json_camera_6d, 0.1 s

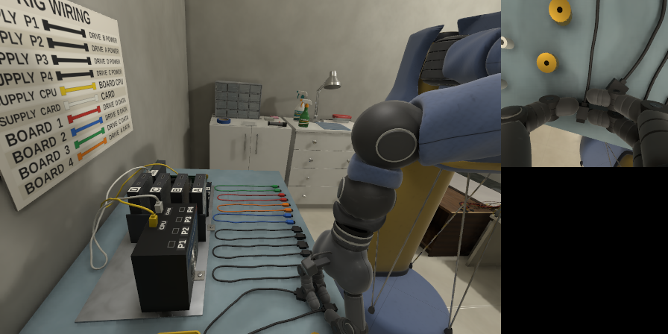R 144 282 442, -12 92 39, -36 -40 84, 10, tips 0 -19 159, 15 12 161, -15 15 160. Base. Camera 1231, 7 -91 -41
{"arm": {"position": [0.144, 0.282, 0.442], "rotation": [-0.927, 0.039, -0.373, -0.357, -0.401, 0.844], "gripper": 0.010, "thumb": [0.000, -0.019, 0.159], "index": [0.015, 0.012, 0.161], "middle": [-0.015, 0.015, 0.160]}, "base": [0.000, 0.000, 0.000]}

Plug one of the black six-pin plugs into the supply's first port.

{"arm": {"position": [0.143, 0.283, 0.442], "rotation": [-0.927, 0.040, -0.373, -0.357, -0.400, 0.844], "gripper": 0.008, "thumb": [0.000, -0.017, 0.158], "index": [0.015, 0.011, 0.160], "middle": [-0.015, 0.013, 0.159]}, "base": [0.000, 0.000, 0.000]}
